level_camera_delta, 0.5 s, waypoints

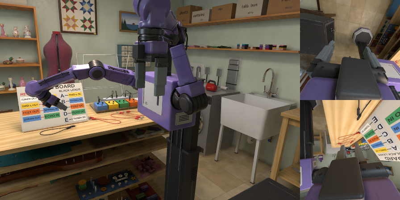R -519 377 1154, 42 67 61, -83 0 56, 30. L 1 110 541, 0 100 0, -51 0 86, 94. Base. Camera 1413, 1 26 97, 100 -3 0

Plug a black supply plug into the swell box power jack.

R476601542500499501500 L500500501 B500500500
